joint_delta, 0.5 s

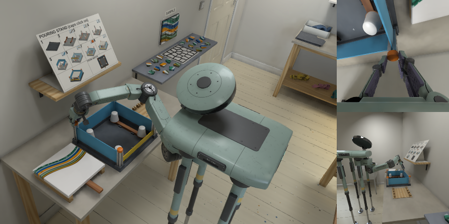R joints 34 109 -79 101 -98 94 -98, 790 130 989, 46 -13 -88, 26 97 -1, 28. Torso joints 608. Base. Camera -204 955 2085, 36 -70 -62, -84 -54 11

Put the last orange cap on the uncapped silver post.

R500497496504497497503490 B500500500
